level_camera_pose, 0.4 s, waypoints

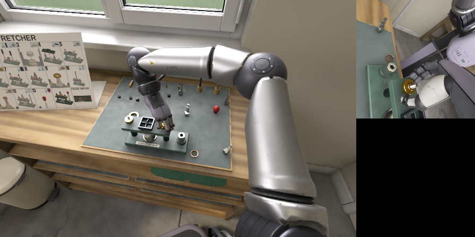R -44 425 317, -1 100 0, 48 0 -88, 33, tips 12 16 104, 20 62 105, 5 62 105, -8 34 55. Base. Head -20 51. Camera 1349, 0 78 62, 100 0 0
R489606329499600500548500412033t500500500i500500500m500500500r500500500 B500500500 E500500

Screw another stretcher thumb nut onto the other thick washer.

R489606329500600500562500421033
